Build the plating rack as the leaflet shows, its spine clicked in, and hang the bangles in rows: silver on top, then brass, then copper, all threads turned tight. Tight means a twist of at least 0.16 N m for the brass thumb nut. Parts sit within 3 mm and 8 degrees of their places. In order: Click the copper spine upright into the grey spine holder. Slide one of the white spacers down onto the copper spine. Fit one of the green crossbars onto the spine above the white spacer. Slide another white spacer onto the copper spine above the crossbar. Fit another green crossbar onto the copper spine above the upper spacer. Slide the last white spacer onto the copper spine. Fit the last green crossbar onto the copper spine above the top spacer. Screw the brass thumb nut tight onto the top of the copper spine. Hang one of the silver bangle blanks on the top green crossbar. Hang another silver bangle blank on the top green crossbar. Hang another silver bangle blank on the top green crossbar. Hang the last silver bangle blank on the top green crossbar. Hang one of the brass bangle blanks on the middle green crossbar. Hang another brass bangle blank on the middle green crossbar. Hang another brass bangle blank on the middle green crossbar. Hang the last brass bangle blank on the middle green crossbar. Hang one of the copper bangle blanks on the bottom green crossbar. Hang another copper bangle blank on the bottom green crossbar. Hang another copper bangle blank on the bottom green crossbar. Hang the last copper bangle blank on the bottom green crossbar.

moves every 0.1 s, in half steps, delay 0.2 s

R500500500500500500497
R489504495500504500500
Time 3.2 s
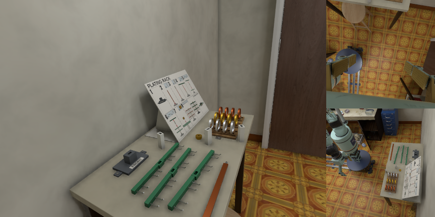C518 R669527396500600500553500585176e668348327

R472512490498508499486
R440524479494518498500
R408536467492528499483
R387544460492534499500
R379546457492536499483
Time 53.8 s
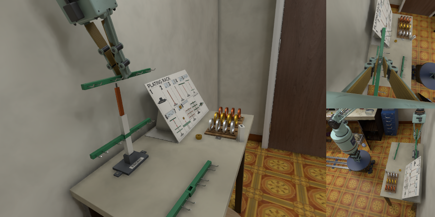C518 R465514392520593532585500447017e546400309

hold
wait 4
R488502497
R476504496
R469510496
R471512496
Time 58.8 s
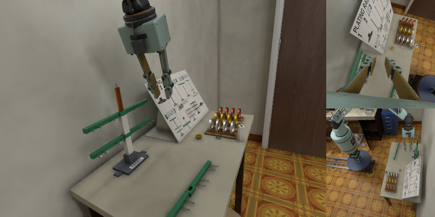C518 R502540406513593533592501461033e564387320

R626558515494490498500
R628558516494488498500
R626560515496488498500
R626558515496490498500
R624558516496490498497
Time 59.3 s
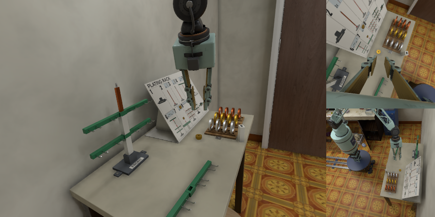C518 R536556410509594533596500472033e579383330

R617554515496490498500
R608550511498490499500
R589540510498492499500
R570532508498494499500
R546522504
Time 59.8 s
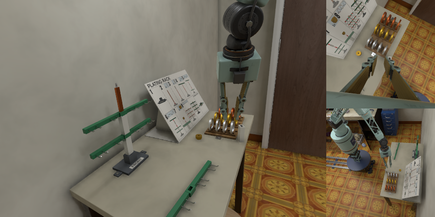C518 R568570414505595531598501483030e592384343

R528514501499498497500
R513506501
hold
hold
hold
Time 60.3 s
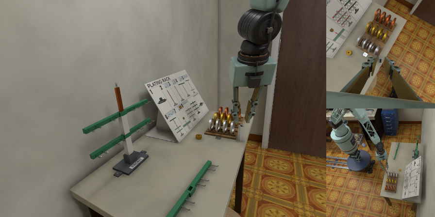C518 R573573414505595531599500484030e596385347

R502512501500496500506
R502524501500490500508
R502534501500490500500
R501536498500492500500
R501536498
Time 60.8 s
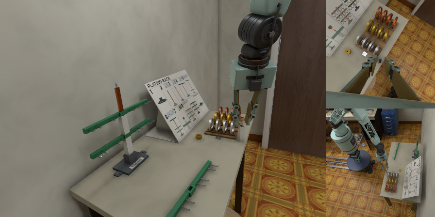C518 R573577414503595531599500489038e595388349

R500534500
R497524501
R499518502
hold
R500500500
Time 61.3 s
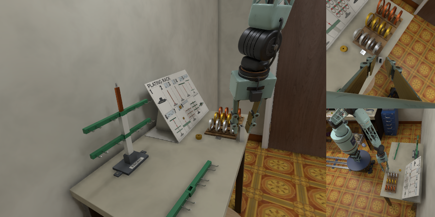C518 R573585414503595531600500491038e593394353

hold
R500500500500500500462
hold
hold
hold
hold
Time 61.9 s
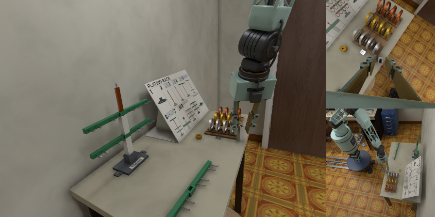C518 R573585414503595531600500491038e593394353

hold
hold
hold
hold
hold
hold
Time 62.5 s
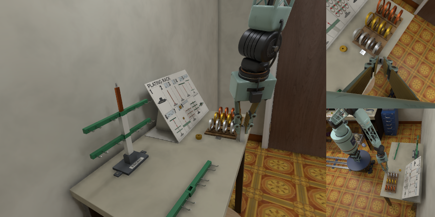C518 R573585414503595531600500491017e593394353

hold
R498480499
R494458499
R483430493503502499500
R471416487503504497500
R452400480505506493500
R439394476505508493500
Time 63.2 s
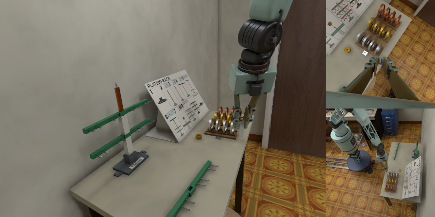C518 R570572413503594533599500490017e594384345

R429392472506510492500
R425390472508510492500
R422394473508510492500
R423396476508512492500
R420402479508512492500
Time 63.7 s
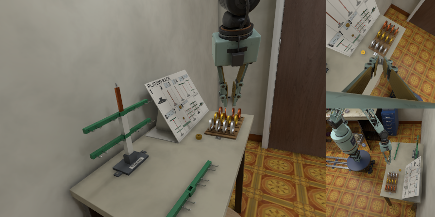C518 R551543406511592538598496482017e589369324

R416410482507512494500
R411420484506512496500
R409428485505510498500
R405438483503510499500
R404446485502512501500
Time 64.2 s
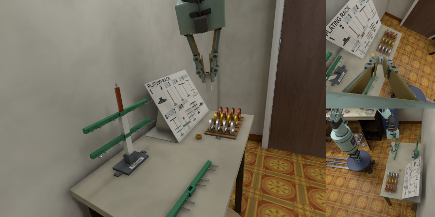C518 R531521401518590540596493472017e581366310

R400456485499512502500
R396464484498510504500
R393474485498510506500
R390482488497512507500
R387490491496512509500
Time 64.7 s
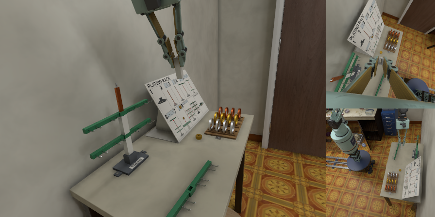C518 R505508397522590537592493462017e569374307

R383496494495512511500
R387498495495512511500
R392500497495510511500
R408502497496508509500
R425502498499506508500
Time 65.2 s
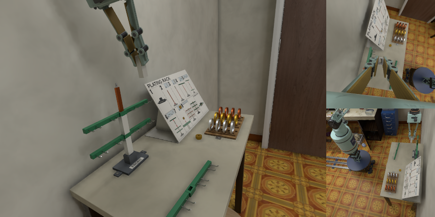C518 R472505394519594529587497451017e553393310

R450502500499504506500
R471502501499504506500
R488502502
hold
R499500502
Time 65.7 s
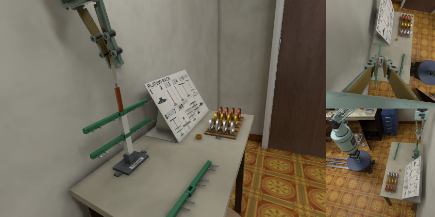C518 R460505393517595526585499447017e546403311

hold
hold
hold
hold
hold
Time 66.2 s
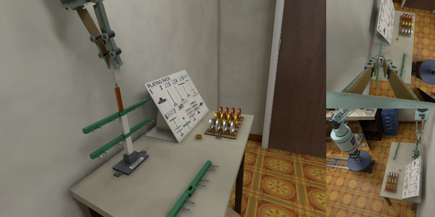C518 R460505393516595526585500447017e546403312

hold
R496508494
R492516488501500498500
R493522491
R497522497
R500520500
R498518499499498502500
R498514499
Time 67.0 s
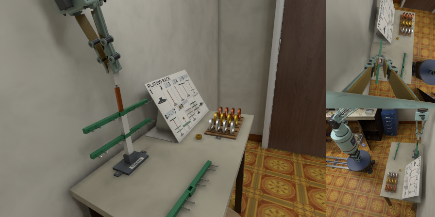C518 R459509392517595527585499447017e544405311

R500510500
R500508500
hold
hold
R499514502
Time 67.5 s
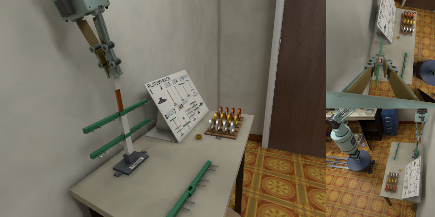C518 R459512391516595526585500448017e544405311

R499530502
R499554502
R500568500
R500568500
R500556500
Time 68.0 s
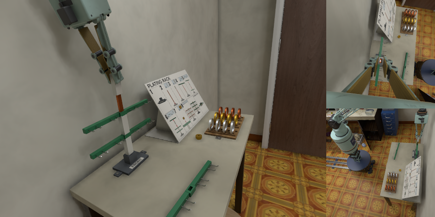C518 R459520391517595526585499448017e542409312

R500540500
R500524500
R500508500
hold
hold
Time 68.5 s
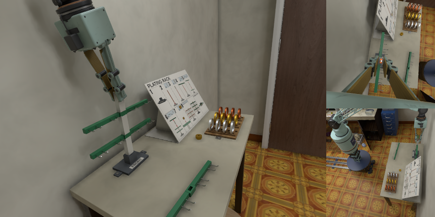C518 R459532391516595526585500448017e541412313

R499502502500500500518
hold
hold
hold
hold
hold
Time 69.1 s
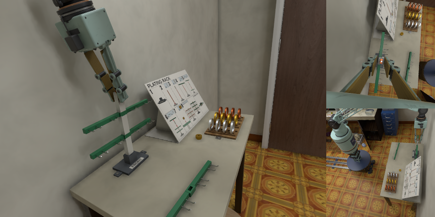C518 R459532392516595526585500448035e541412313

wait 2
R510488513
R519474526
R537460531
R551456524500502500500
R567458500501502498500
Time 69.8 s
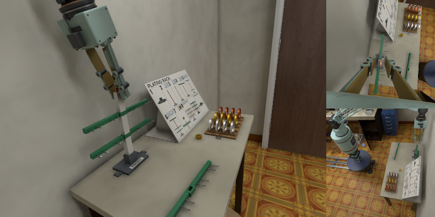C518 R463527396516595526585500448035e544408315

R577464472501502498500
R582482450501504498500
R582500441502504496503
R572530437500504496500
R564554436500504496500
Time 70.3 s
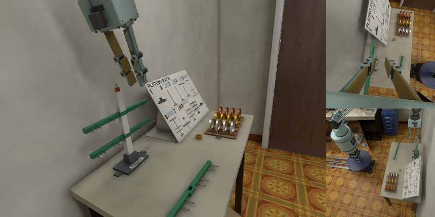C518 R483521389516595528584501446035e557386309

R555584439500504496500
R546602439500504496500
R541614439500504496500
R539618439500504496500
R538618438499504497503
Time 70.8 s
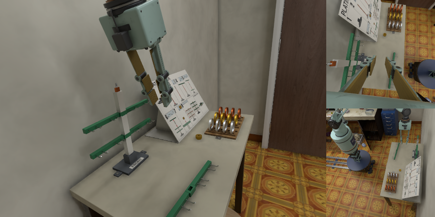C518 R496540374519594530583501444038e556384304

R537618440499504497500
R537610444500504500500
R531600448500504500500
R527580457
R520562467498502499500
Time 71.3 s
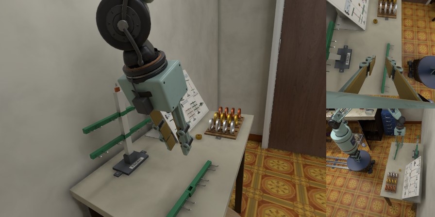C518 R506571358522593531581500441041e545396302

R514542478
R511526485
R505512493
hold
hold
